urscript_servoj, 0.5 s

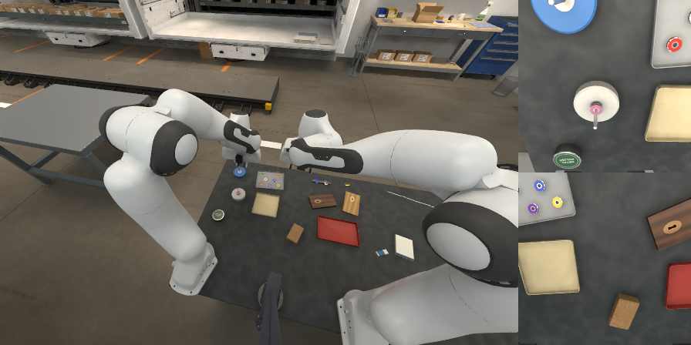R joints 37 3 3 122 0 55 40, 482 -6 289, 0 0 -100, 0 -100 0, 80. L joints 21 2 -14 138 4 51 10, 509 295 191, -19 -2 -98, 10 -99 1, 27. Camera -86 22 909, 61 18 -77, 28 -96 0
servoj([0.6392, 0.0509, 0.0588, 2.1215, -0.0013, 0.9667, 0.6992]) # right
rq_move(0) # right
servoj([0.3704, 0.0297, -0.2411, 2.4007, 0.0712, 0.8965, 0.1788]) # left
rq_move(170) # left

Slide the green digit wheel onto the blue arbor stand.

servoj([0.6287, 0.0244, 0.0509, 2.1385, -0.0010, 0.9784, 0.6812]) # right
servoj([0.3780, 0.4084, -0.1785, 2.0703, 0.2057, 0.9233, 0.2096]) # left
